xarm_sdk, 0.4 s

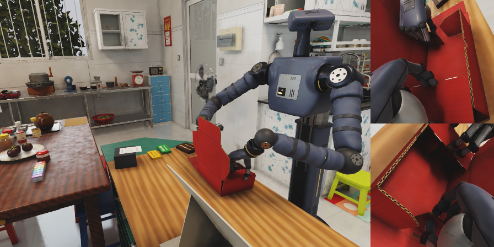R 514 -95 776, 17 -1 -98, 14 99 1, 0, tips 22 39 107, 19 52 109, 6 46 61, -10 43 56, -22 42 50. L 492 103 817, 2 -5 -100, -29 95 -6, 63, tips 11 -6 124, 24 -80 125, 7 -89 125, -10 -40 62, -21 -39 56. Base. Camera 1054 769 1299, -42 -86 -29, -89 45 -3
right.set_servo_cartesian([513.9, -94.8, 775.8, 179.3, 10.0, 171.8])
right.set_gripper_position(0)
right.move_thumb(22.0, 38.6, 106.6)
right.move_index(18.8, 52.0, 109.4)
right.move_middle(6.5, 45.8, 61.4)
right.move_ring(-10.1, 43.4, 55.6)
right.move_little(-21.7, 42.0, 50.3)
left.set_servo_cartesian([491.6, 103.2, 817.2, -176.7, 0.0, -162.8])
left.set_gripper_position(559)
left.move_thumb(10.9, -6.5, 123.9)
left.move_index(24.1, -79.9, 125.1)
left.move_middle(7.0, -89.4, 124.7)
left.move_ring(-10.3, -40.3, 61.6)
left.move_little(-21.4, -39.4, 56.2)
base.move(0.0, 0.0, 0.0)

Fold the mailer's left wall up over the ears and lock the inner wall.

right.set_servo_cartesian([515.0, -94.8, 769.5, 179.5, 9.4, 172.0])
right.move_thumb(22.7, 60.4, 90.5)
right.move_index(23.9, 32.9, 94.4)
right.move_middle(6.4, 45.2, 62.8)
right.move_ring(-10.4, 42.7, 55.6)
right.move_little(-21.4, 41.5, 51.1)
left.set_servo_cartesian([491.8, 100.0, 807.2, -181.0, 0.0, -161.7])
left.set_gripper_position(427)
left.move_thumb(17.2, -38.8, 120.0)
left.move_index(22.3, -65.7, 124.0)
left.move_middle(6.3, -75.5, 123.5)
left.move_ring(-10.1, -41.7, 57.1)
left.move_little(-20.3, -40.5, 53.7)
